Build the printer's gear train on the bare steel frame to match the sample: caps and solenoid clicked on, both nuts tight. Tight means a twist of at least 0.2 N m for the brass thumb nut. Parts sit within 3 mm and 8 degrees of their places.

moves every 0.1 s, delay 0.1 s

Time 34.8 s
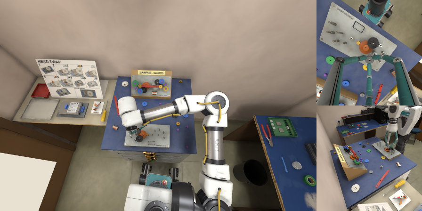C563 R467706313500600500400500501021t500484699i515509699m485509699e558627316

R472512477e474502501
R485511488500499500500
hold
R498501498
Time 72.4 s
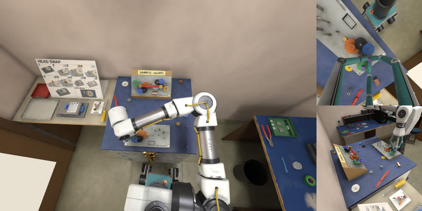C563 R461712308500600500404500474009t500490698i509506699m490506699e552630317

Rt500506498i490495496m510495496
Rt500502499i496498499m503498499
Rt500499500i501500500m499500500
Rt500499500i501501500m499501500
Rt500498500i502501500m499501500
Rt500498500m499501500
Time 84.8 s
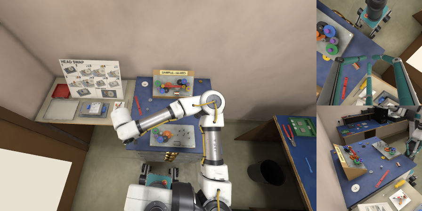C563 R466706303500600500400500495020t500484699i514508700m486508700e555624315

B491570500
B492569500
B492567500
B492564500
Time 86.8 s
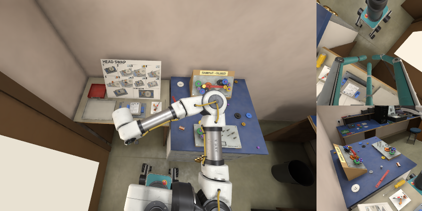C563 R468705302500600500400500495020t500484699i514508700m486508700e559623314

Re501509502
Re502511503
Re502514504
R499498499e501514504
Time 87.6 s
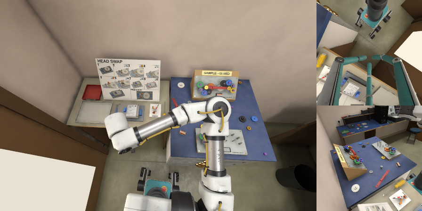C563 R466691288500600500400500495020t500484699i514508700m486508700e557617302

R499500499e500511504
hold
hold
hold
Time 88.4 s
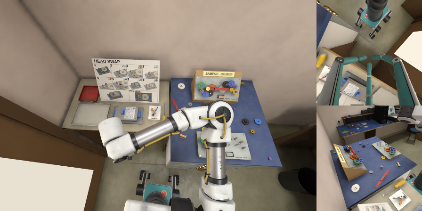C563 R466686283500600500400500495020t500484699i514508700m486508700e556615298

R513487514501503500500t500494501i505503500m495503500
R527489528502505500500t500495500
R538496539502507500500
R545503545502507499500
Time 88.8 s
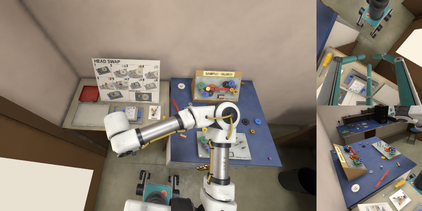C563 R474683292500600501400500500031t500478699i519511700m481511700e565615298

R547506547502507499500
R547507547503507499500e545512494
R546507547503507500500
R546506548503507499500
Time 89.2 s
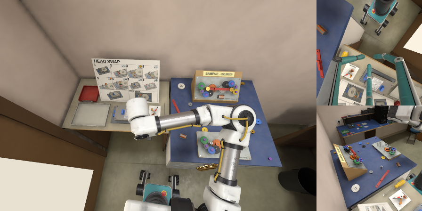C563 R491686309500600504400500508031t500478699i519511700m481511700e581620295

R546507547503507499500
R547507548503508499500
R547506548503508500500e533513489
R547506547503507500500
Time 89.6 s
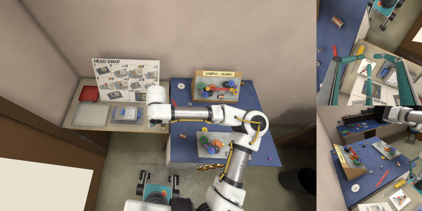C563 R507689326501600506402499518031t500478699i519511700m481511700e593626293

R546506547503507500500
R546507547503507499500
R546507548503507499500
R545506548504507500500e515510494
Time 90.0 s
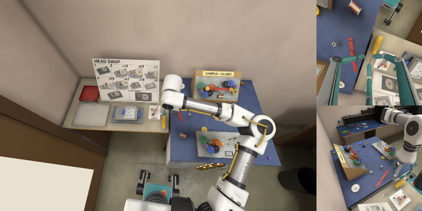C563 R524692344501600509403499526031t500478699i519511700m481511700e601631290

R544506549504508500500
R540506552504508500500
R535507556503507500500
R527507559503507500500
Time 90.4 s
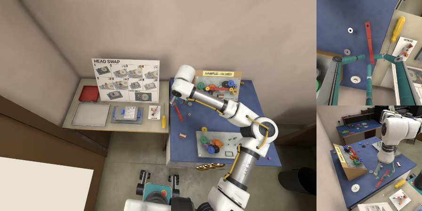C563 R539694363501599512406497535031t500478699i519511700m481511700e602634290

R520507562503507500500e475507516
R514508563504507500500
R510509561504507500500
R506515546504506500500
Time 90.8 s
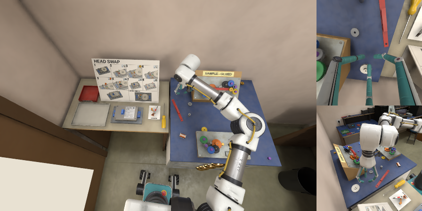C563 R546697385502599514410495542031t500478699i519511700m481511700e592637296

R503519529503505500500
R501516513
R499510503
R497504496
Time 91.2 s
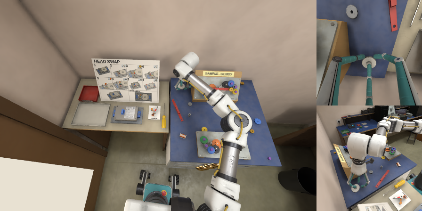C563 R547703393502599517411494546031t500478699i519511700m482511699e588640299

R496503490m498501500
R494503484
R492503480
R492502478m504499500e512500495
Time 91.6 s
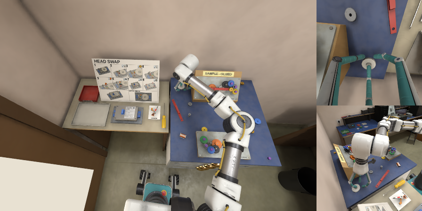C563 R546703390502598518412494546035t500478699i519511700m476512699e592641298

R492501480m505499500e510498495
R494497486499502500500m506498500
R496493492498505501500m507498500
R497492496498511502500
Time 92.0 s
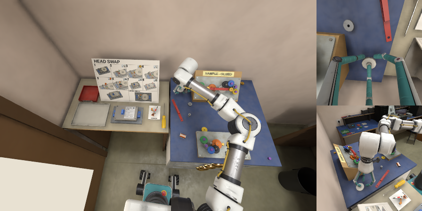C563 R544702384502598517413494548031t500478699i519511700m481511699e594639296

R498492499498516503500m501500500
R498494500499520503500m498501500
R499495501499521503500
R499496501498521503500
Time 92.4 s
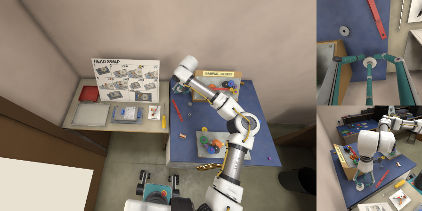C563 R544700384502599515426492566031t500478699i519511700m482511699e592638296

R499496501498521503500m499500500
R499497502498522503500e491498503
R498497502499522503500
R499497502499522503500
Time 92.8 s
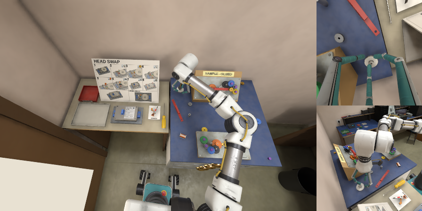C563 R544700385502599512446491584032t500478699i519511700m481511699e590638297

R499497502499521503500
R499498502498521503500
R499498502498521502500
R499497502499522502500
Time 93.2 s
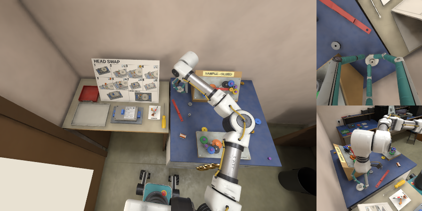C563 R544699386501600510470491595032t500478699i519511700m481511699e587638298

R499497502499522502500e490497504
R499497502499522502500
R499498502498521502500
R498499502498521501500
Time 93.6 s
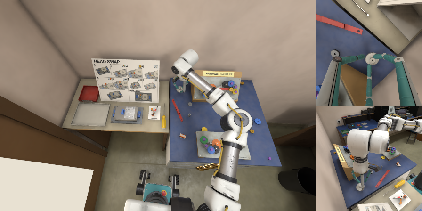C563 R544699387501600508497492600032t500478699i519511700m481511699e585637299

R499499503498522501500
R499498502499522501500
R499498502499522502500
R499498502499521501500
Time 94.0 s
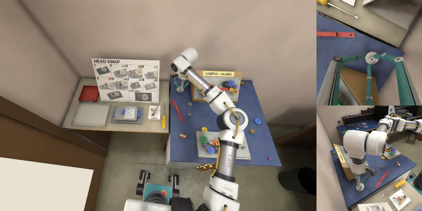C563 R544699388501600505523495597032t500478699i519511700m481511699e581637300

R499498502498521501500
R498499502498521501500
R498499502498522501500
R499500502499522501500e487498504
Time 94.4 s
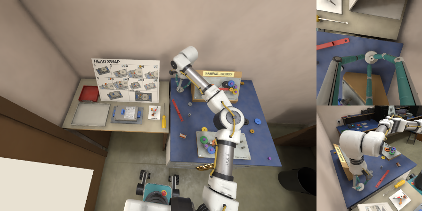C563 R544699389500600502548498588032t500478699i519511700m481511699e578637302

R499500502499522500500
R499500501499522500500
R499501500498520500500
R500501500499514500500
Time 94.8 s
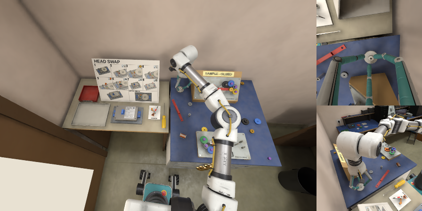C563 R544699390500600500570500572032t500478699i519511700m481511699e574636303

R499500499
R499499498500502500500
hold
hold
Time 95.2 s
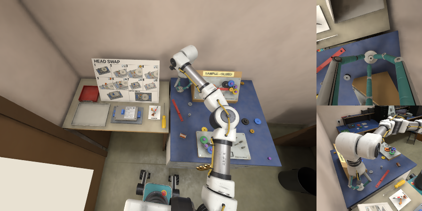C563 R544700390500600500574500567032t500478699i519511700m481511699e574637303

R499502501
R500505503
R500509503
R500511502
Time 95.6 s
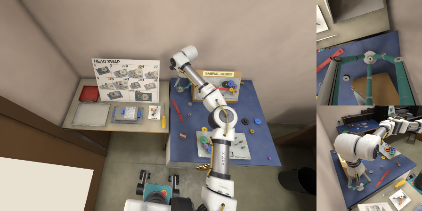C563 R544702391500600500574500567032t500478699i519511700m481511699e572638303

hold
R499503498
R499500498
hold
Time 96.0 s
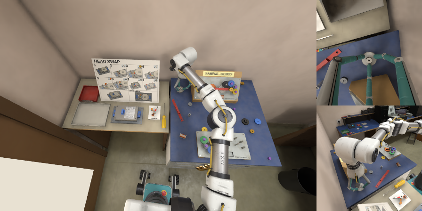C563 R544704392500600500574500568032t500478699i519511700m481511699e572639303

hold
hold
hold
R499499497
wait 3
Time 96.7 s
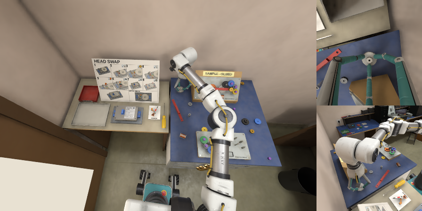C563 R544704391500600500574500568032t500478699i519511700m481511699e573639303

Rt500502500i497498500m502499500
Rt500505500i496497500m504497500
Ri496497500
Rt500505500i496497500m504497500
Rt500505500i495498500m504498500
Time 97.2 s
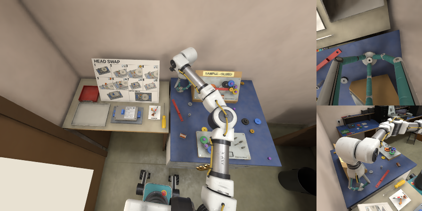C563 R544704391500600500574500568022t500482699i515509700m484509699e573639303

Ri495498500m504498500
Rt500505500i495498500m504498500
Rt500505500i500500499m500501500
Rt500503499i495497498m505497498
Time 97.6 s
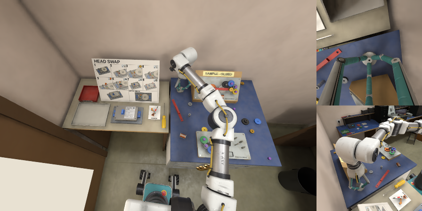C563 R544704391500600500574500568015t500487700i512507700m487508700e573639303

Rt500506497i490494496m510494496
Rt500509496i484491494m516490494
hold
R499496498i486493495
R500486494500498500500i486494495m514492495
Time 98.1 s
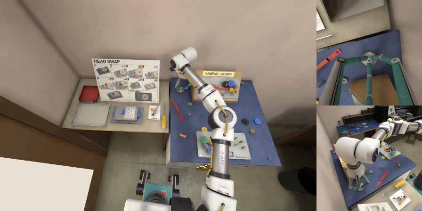C563 R544704391500600500574500568012t500488699i511506699m488507699e573639303

R501475487500496500500m515492494
R504471470501494500500
R507475453500492500500e553483479
R512483441500491500500
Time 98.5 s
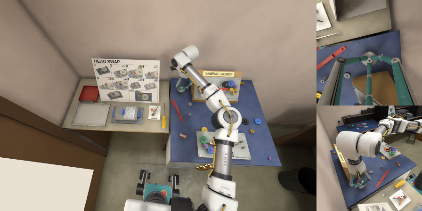C563 R546697385500600500570500571012t500488699i511506699m487507699e585634299

R515489436499490500500
R519493435499490500500
R524494437499490500500
R530494439499491500500e552500461
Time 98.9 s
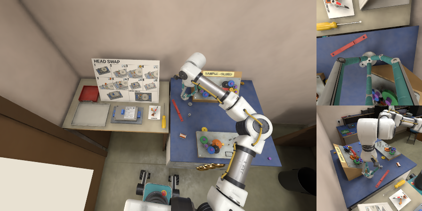C563 R551693364501600501561499579012t500488699i511506699m487507699e606632286

R534494442499491500500
R537493444499490500500
R539494445498490500500
R540494446498490500500i486495495
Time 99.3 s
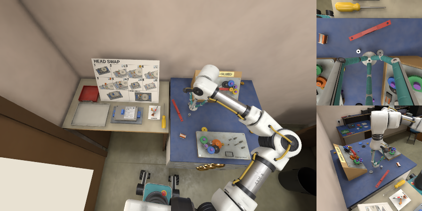C563 R563691344500600501551499586012t500488699i511506699m487507699e623633271

R541494447499490500500
R541494447499490500500e536508446
R541494447499490500500
R540494446499490500500
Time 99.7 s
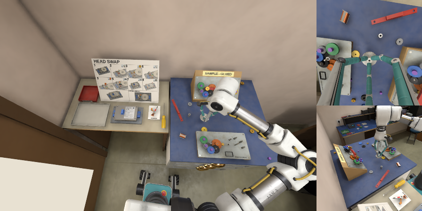C563 R578689325500600501540499591012t500489699i510507699m487507699e636636252

R540494447499491500500
R540494447499491499500
R540494447499490499500
R539496449499490499500
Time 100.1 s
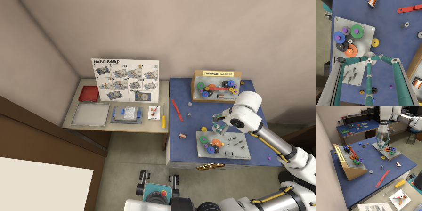C563 R593688307500600501530499596012t500489699i510507699m487507699e644641231

R536500452499490500500
R525508465499493500500
R513514480499495500500
R504513493
